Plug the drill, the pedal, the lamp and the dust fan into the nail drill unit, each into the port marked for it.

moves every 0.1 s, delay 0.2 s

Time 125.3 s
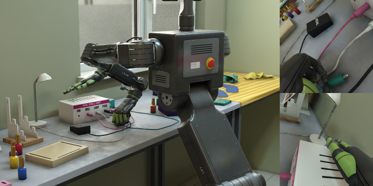C511 R435615793488596474407480471031t555604575i527645595m505654602r482645597l460622586e536565800 L480642759500600500573500568000t518463605i520447607m507457570r490460562l479460556e452554737

L501500499
Lm500500497r500499497l500499498
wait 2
L500495498m500499498r499499498l500499498
L498488495501500499500
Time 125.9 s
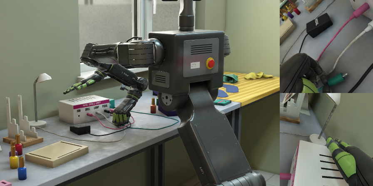C511 R435615793488596474407480471031t555604575i527645595m505654602r482645597l460622586e536565800 L480642759500600500573500568000t518463606i519447607m507457565r490459558l479459553e452554737

L493481491502500498500
L487478487503501497500m500499499r500498499
L480479485504501495500
R502499498 L474484483505501494500
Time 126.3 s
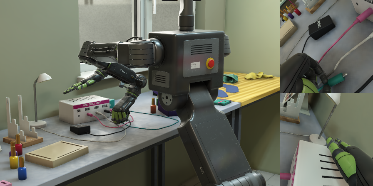C511 R435615793488596474407480471031t555604575i527645595m505654602r482645597l460622586e536565800 L478636756502600503573497568000t517463606i519447607m507456563r490458556l478458551e446549732

R504497493 L469489484505501494500
R507497489 L467493486504501495500
R508503489 L466496489504501495500
R506510491 L467498493505501495500
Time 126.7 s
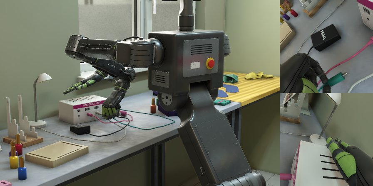C511 R435615792488596474407480470031t555604575i527645595m505654602r482645597l460622586e537565801 L468631750510599509574486566000t518463606i519447607m507455563r490457556l478458551e436543719

R504512495 L470501496504501496500
R502509498 L475503498502501497500
R502507500 L482503500501500499500
R502507500 L489501500
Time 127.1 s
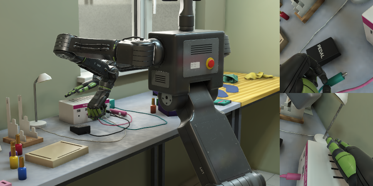C511 R437618789488596474406480471031t555604575i527645595m505654602r482645597l460622586e539567803 L453630747518597515573477564000t518463606i519447607m507455563r490457556l478458551e429541701

R503507499 L495500500
R503506498501500501500
R504507497
R505508495500500500500m500501499r500499502
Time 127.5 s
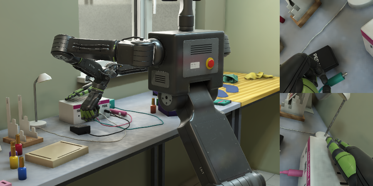C511 R437622789488596474407480471031t555604575i527645595m505654602r482645597l460622586e539569802 L447631747519597516573475564000t518463606i519447607m507455563r490457556l478458551e428542697

R506510494r500499502
R507513493m500499500r501498502
R507515492r501496505
R508517491m501497503r502496506
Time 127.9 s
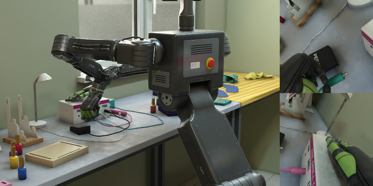C511 R438624788485596475407478471032t555604575i527645595m504657598r481648593l460624583e541571803 L447631747519597516573475564000t518463606i519447607m507455563r490457556l478458551e427542697

R509518491r503492510l501497504
R509518491i500499501m502495507r503492511l502494508
R509517491m503494508l503493509
Rm503492510r504490513l503492510
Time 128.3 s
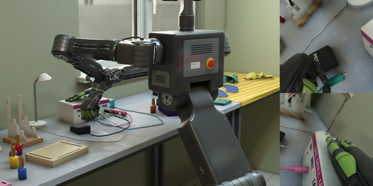C511 R438627787481595475407474473034t555604575i527646594m503659594r480652588l458628578e543573804 L447631747519597516573475564000t518463606i519447607m507455563r490457556l478458551e427542697

Ri500497503m504491511l504492511
Ri501498502m504491511r505489514l504490513
Ri501498502m504490512r505487515l504490513 L500499500
Ri501498502m504490512r506486516l504492510 L497499504
Ri500498501m505490512r506485517l504491511 L494498509501499500500
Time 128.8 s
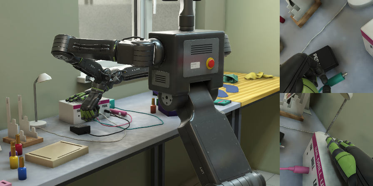C511 R438627787479595475407473474033t555604575i527645596m503658595r480651589l458627579e544574804 L447631747519597516573475564000t518463606i519447607m507455563r490457556l478458551e427542697

Ri500499500m505489512r506484518l505490511 L491498512500498500500
Ri500500499m505488513r506483518l505490512 L490498513500498500500e503498509
Ri500501498m505487514r506484517l505489512 L491498513500498500500
Ri500502496r506484517l505488513 L492498512500498500500
